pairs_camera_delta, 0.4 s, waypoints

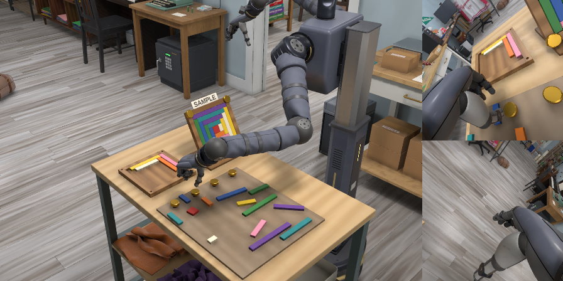R 120 -448 2046, 2 86 51, -76 -32 57, 96, tips 15 -12 123, 21 106 124, 4 106 125, -13 107 122, -28 104 102. L -69 138 1581, -7 82 57, 76 41 -50, 18, tips 15 -24 124, 15 -70 125, 6 -44 74, -10 -41 67, -21 -39 60. Base. Camera 992, -2 -86 -51

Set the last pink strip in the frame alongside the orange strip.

R: position x=+0 y=+0 z=+0 | L: position x=+105 y=+49 z=-81 rotation rx=-2.1 ry=-2.1 rz=-4.4 grip=-1 thumb thumb_x=+0 thumb_y=+0 thumb_z=+0 index index_x=+0 index_y=+0 index_z=+0 middle middle_x=+0 middle_y=+0 middle_z=+0 ring ring_x=+0 ring_y=+0 ring_z=+0 little little_x=+0 little_y=+0 little_z=+0 | base forward=+0 left=+0 turn_left=+0.0
